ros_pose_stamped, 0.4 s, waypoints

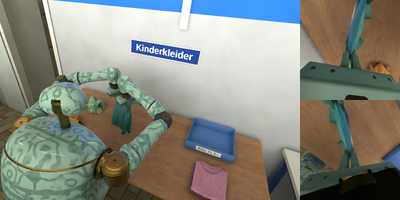R 517 -50 1066, 22 3 -98, 86 -48 18, 7. L 576 58 1065, 18 -4 -98, -85 49 -18, 8. Base. Camera -248 -497 1665, 80 32 -51, 41 -91 6
right_pose: {position: {x: 0.5167, y: -0.0500, z: 1.0665}, orientation: {x: 0.855, y: 0.506, z: 0.101, w: 0.044}}
right_gripper: {position: 0.0071}
left_pose: {position: {x: 0.5762, y: 0.0582, z: 1.0647}, orientation: {x: -0.502, y: 0.860, z: -0.062, w: 0.071}}
left_gripper: {position: 0.0075}
base: {forward: 0.0000, left: 0.0000, turn_left: 0.000}

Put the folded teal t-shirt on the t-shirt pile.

right_pose: {position: {x: 0.6235, y: -0.0649, z: 1.0711}, orientation: {x: 0.710, y: 0.685, z: 0.126, w: 0.099}}
right_gripper: {position: 0.0046}
left_pose: {position: {x: 0.6263, y: 0.0587, z: 1.0684}, orientation: {x: -0.684, y: 0.713, z: -0.121, w: 0.099}}
left_gripper: {position: 0.0052}
base: {forward: 0.0000, left: 0.0001, turn_left: 0.000}
